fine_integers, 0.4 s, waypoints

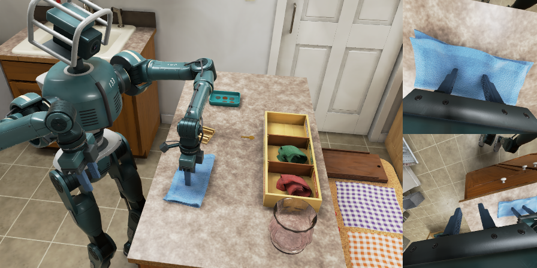R 418 -268 213, 15 8 -98, -47 88 0, 38. L 488 58 18, 2 0 -100, -44 90 -1, 55. Base. Camera 1054 -611 900, -48 62 -62, 78 62 1
41775,-26841,21265,-7233,28827,629,3801,48850,5820,1846,-7088,30451,-56,5475,0,0,0

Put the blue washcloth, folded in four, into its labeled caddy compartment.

41794,-26915,21216,-7212,28817,691,3801,48908,5883,1610,-7090,30470,-56,3530,2,-1,-2
